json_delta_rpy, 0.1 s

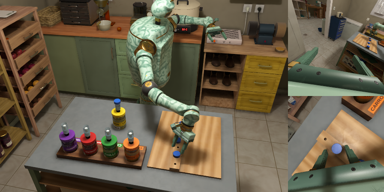R 434 -680 80, -20 -33 -92, -87 49 1, 55. L 433 375 266, 61 -72 -34, -76 -65 1, 110. Base. Camera 689 -1646 1125, -34 74 -58, 92 39 -3

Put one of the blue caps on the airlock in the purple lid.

{"right": {"position": {"x": -0.3, "y": -0.9, "z": -6.0}}}
